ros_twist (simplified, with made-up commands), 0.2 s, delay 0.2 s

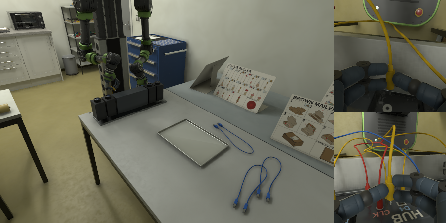R 280 -173 863, -15 25 -96, -12 96 27, 4, tips 0 -11 128, 12 11 130, -12 11 130. L 280 58 755, 7 -17 -98, -2 99 -17, 5, tips 0 11 128, 12 -11 131, -12 -11 131. Base. Camera 1581 -669 1479, -68 52 -51, 60 80 3

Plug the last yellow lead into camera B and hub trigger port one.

right_twist: {linear: {x: 0.000, y: 0.000, z: 0.000}, angular: {x: 0.00, y: 0.00, z: 0.00}}
right_gripper: {position: 0.000}
right_thumb: {thumb_x: 0.000, thumb_y: 0.000, thumb_z: 0.000}
right_index: {index_x: 0.000, index_y: 0.000, index_z: 0.000}
right_middle: {middle_x: 0.000, middle_y: 0.000, middle_z: 0.000}
left_twist: {linear: {x: 0.009, y: 0.000, z: 0.004}, angular: {x: -0.01, y: 0.01, z: -0.05}}
left_gripper: {position: 0.000}
left_thumb: {thumb_x: 0.000, thumb_y: 0.000, thumb_z: 0.000}
left_index: {index_x: 0.000, index_y: 0.000, index_z: 0.000}
left_middle: {middle_x: 0.000, middle_y: 0.000, middle_z: 0.000}
cmd_vel: {linear: {x: 0.000, y: 0.000}, angular: {z: 0.00}}
